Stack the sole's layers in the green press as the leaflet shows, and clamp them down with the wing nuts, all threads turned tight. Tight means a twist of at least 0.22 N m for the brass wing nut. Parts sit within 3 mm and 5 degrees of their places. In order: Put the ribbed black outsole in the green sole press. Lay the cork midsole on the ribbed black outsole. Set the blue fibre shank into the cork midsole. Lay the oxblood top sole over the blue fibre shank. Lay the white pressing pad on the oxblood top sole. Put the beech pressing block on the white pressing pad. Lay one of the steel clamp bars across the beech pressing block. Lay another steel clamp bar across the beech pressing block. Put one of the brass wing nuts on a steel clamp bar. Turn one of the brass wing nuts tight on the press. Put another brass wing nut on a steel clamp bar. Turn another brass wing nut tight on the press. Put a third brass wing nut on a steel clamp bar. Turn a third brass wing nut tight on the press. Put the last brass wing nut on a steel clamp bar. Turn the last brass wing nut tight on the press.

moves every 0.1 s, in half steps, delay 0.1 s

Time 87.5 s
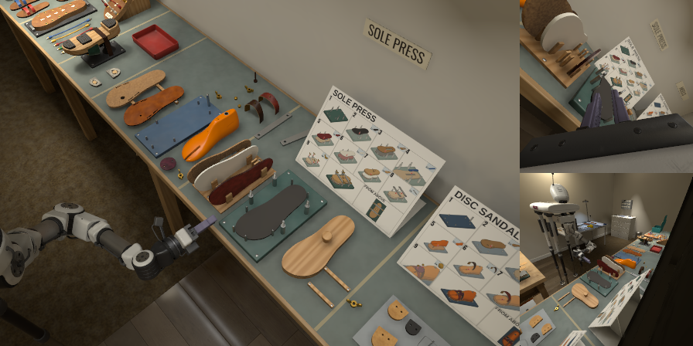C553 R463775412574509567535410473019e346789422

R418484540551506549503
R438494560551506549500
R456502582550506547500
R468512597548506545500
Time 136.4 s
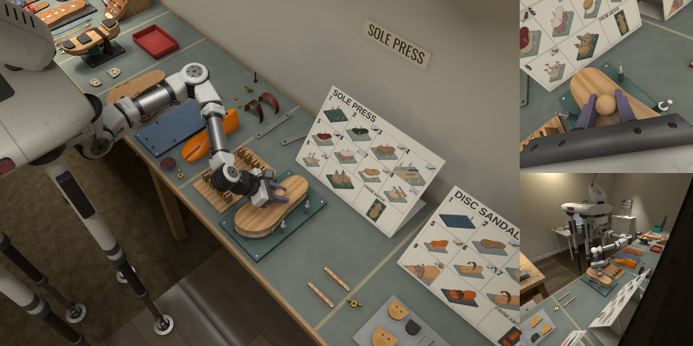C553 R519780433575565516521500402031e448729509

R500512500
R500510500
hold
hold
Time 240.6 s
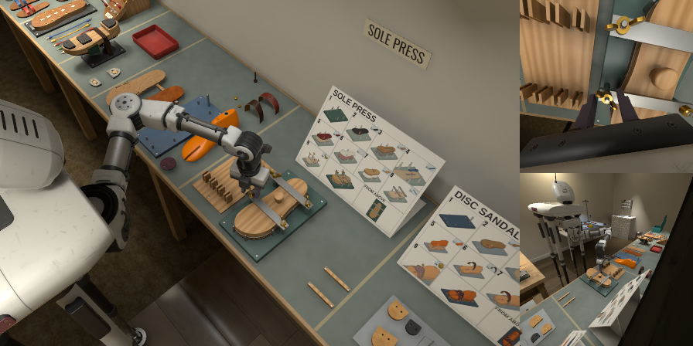C553 R492782437500600500591500460035e406719466

R489444507513498495500
R477426514525494490519e469438489
R466414519540492486500e458420482
R455406524550490481513e442412474
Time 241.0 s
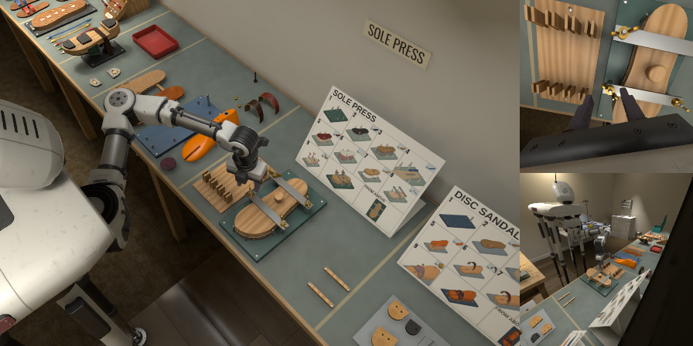C553 R490772439503600509592501461054e403712464

R449404525557490478500e440436476
R451414525552492479500e447464483
R462434520542494484500
R477460514525494490500
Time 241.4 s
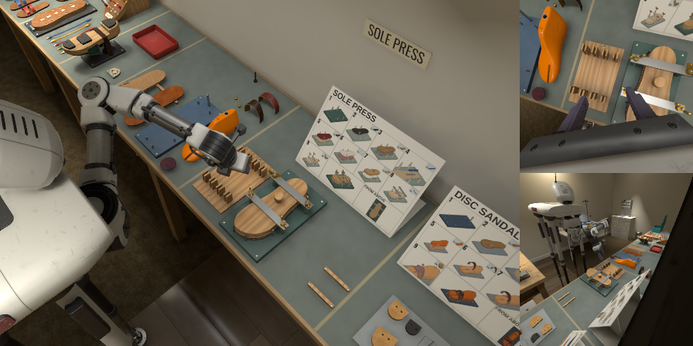C553 R480753443515588544594500467067e392699460

hold
R500496502502500500503
hold
R500500500
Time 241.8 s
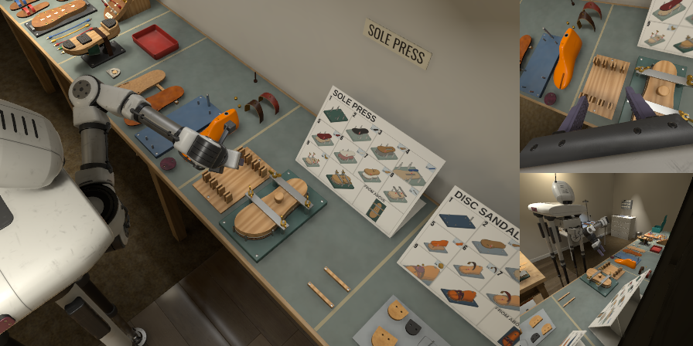C553 R477748445518582554595500470067e389696458

hold
hold
hold
hold
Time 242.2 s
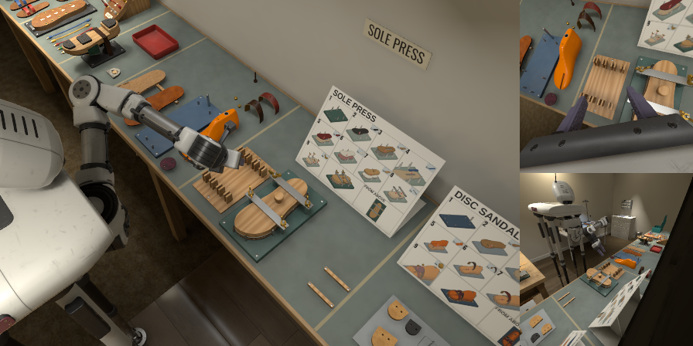C553 R477748445517582554595500469070e389696458

hold
hold
hold
hold
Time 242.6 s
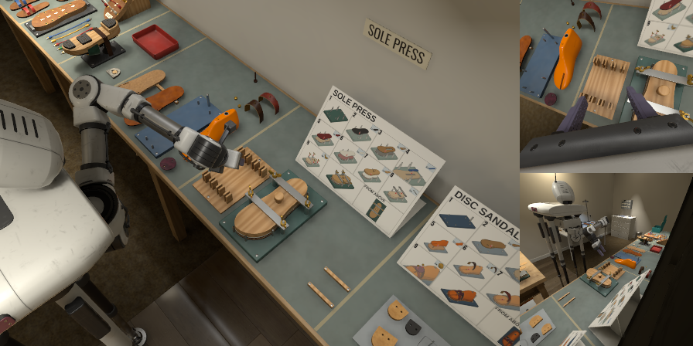C553 R477748445517582554595500469070e389696458

hold
hold
hold
hold
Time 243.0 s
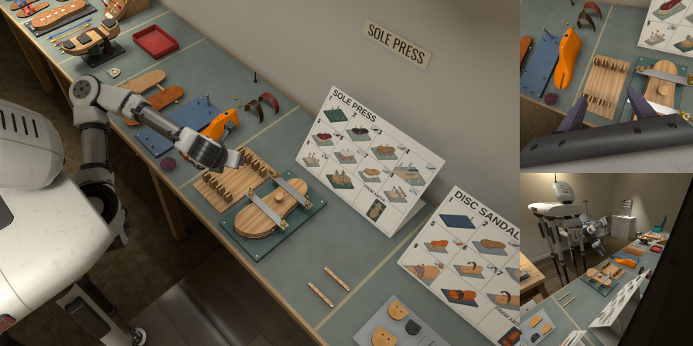C553 R477748445517582554595500469070e389696458

done
